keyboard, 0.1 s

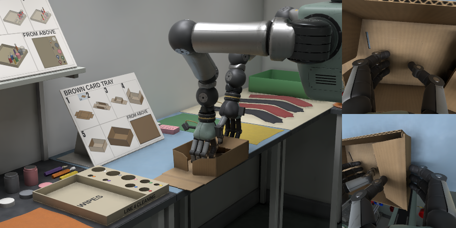R 192 586 1887, -18 95 -24, 55 30 78, 48, tips 0 -36 144, 23 30 146, 0 30 146, -23 30 146. L 116 626 1770, -1 100 -2, 59 2 81, 40, tips 0 30 144, 23 -28 147, 0 -28 146, -23 -28 147. Base. Camera 646, 0 25 97, 100 1 0

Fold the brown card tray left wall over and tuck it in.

R> r4 w1 k1 j1 thumb 0 -3 0 index 0 2 0 middle 0 2 0 ring 0 2 0 L> z6 thumb 0 -1 0
